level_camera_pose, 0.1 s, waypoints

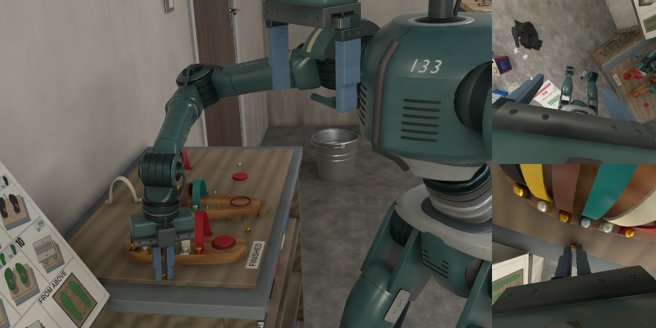R -198 578 900, -9 100 -3, 93 10 34, 10. L 61 162 603, 0 100 0, -50 0 87, 110. Base. Camera 605, -3 38 93, 100 7 0
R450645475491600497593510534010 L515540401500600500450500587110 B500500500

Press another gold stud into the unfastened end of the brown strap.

R450635476491600497593510534000
